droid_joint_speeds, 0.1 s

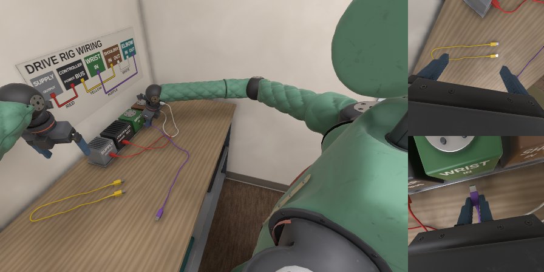R joints 75 33 -79 88 66 -73 31, 931 -92 868, 33 15 -93, 42 -91 0, 15. L joints 86 58 -75 110 90 -91 9, 757 301 1053, 13 -12 -98, -68 -74 0, 110. Torso joints 631. Base. Camera 137 334 1485, 52 -57 -64, -74 -67 0

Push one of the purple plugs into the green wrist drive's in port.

[0.00, -0.02, 0.00, -0.04, 0.00, 0.00, -0.02, 1.00, 0.00, 0.00, 0.00, 0.00, 0.00, 0.00, 0.00, 0.00, 0.000, 0.000, 0.000, 0.00]
